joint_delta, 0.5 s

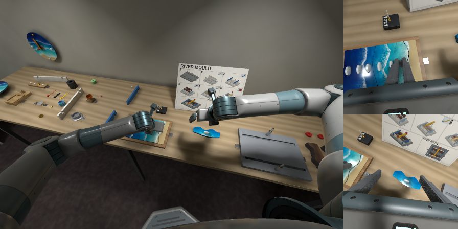R joints 73 54 -94 135 -140 84 91, 544 -250 145, 50 -4 -87, -9 -100 0, 125. L joints 54 23 -80 108 -149 80 60, 602 1 39, 45 -18 -87, -38 -93 0, 12. Torso joints 828. Base. Camera 133 -14 700, 65 -10 -76, -16 -99 0

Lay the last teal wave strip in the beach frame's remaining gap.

R500500500499500500500500 L498500499497497496499488 B500500500
